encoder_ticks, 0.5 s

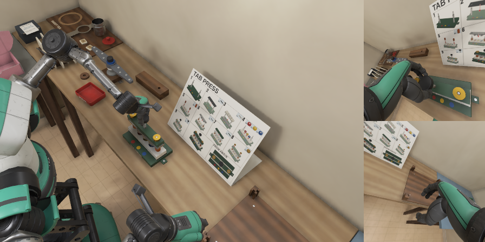R joints 119 94 -85 115 86 -80 22, 440 -412 257, 0 0 -100, 100 -1 0, 50, tips 15 14 124, 24 79 126, 7 79 126, -10 40 66, -21 39 59. L joints 130 22 -114 102 89 -98 129, 493 90 186, 1 0 -100, -55 -84 -1, 38, tips 16 -20 124, 24 -73 125, 6 -73 126, -10 -40 64, -21 -40 58. Torso joints 246. Base. Camera 313 -658 1064, 27 58 -77, 91 -42 0
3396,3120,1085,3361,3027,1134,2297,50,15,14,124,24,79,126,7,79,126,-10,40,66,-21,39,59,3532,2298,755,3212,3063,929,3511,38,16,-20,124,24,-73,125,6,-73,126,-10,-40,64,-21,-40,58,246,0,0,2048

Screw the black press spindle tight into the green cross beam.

3398,3121,1086,3361,3027,1132,2298,50,15,14,124,24,79,126,7,79,126,-10,40,66,-21,39,59,3545,2544,759,3402,2907,1276,2920,23,15,-38,120,23,-64,123,6,-63,123,-9,-40,59,-21,-40,54,246,0,0,2048
